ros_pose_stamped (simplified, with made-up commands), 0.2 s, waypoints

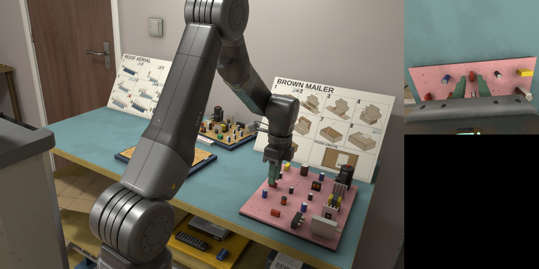R 560 -96 49, 0 0 -100, 100 1 0, 26. Base. Camera -286 -362 568, 77 49 -41, 54 -84 3
pose: {position: {x: 0.5603, y: -0.0965, z: 0.0488}, orientation: {x: -0.705, y: -0.709, z: -0.001, w: 0.001}}
gripper: {position: 0.0259}
base: {forward: 0.0000, left: 0.0000, turn_left: 0.000}

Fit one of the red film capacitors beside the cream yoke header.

pose: {position: {x: 0.5602, y: -0.0967, z: 0.0340}, orientation: {x: -0.705, y: -0.709, z: -0.001, w: 0.001}}
base: {forward: 0.0000, left: 0.0001, turn_left: 0.000}
